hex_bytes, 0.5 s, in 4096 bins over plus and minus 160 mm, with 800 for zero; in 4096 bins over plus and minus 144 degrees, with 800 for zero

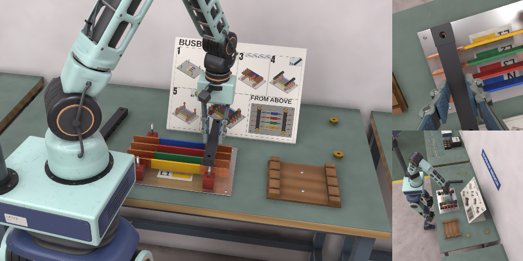R 73 740 1102, 0 100 1, -99 0 17, 27. Base. Camera 860, 2 55 84, 100 -3 0

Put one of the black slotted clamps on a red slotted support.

8037F48268038037FCE24800800800
